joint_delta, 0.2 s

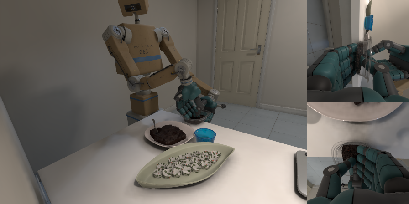R joints 30 3 86 18 -108 -165, 557 -135 48, 5 22 -97, -100 2 -4, 3, tips 0 -20 180, 43 8 184, 14 8 184, -14 8 184, -43 8 184. L joints 35 0 33 88 -72 68, 564 -79 4, 10 -97 -20, 3 -20 98, 0, tips 0 11 180, 43 -11 184, 14 -11 184, -14 -11 184, -43 -11 184. Torso joints 520. Camera 971 -837 403, -68 66 -33, 72 69 -8

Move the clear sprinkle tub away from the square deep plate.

R497492494483512506498t500501500i500500500m500500500r500500500l500500500 L493494520489504514501t500489495i500506498m500506498r500506498l500507498
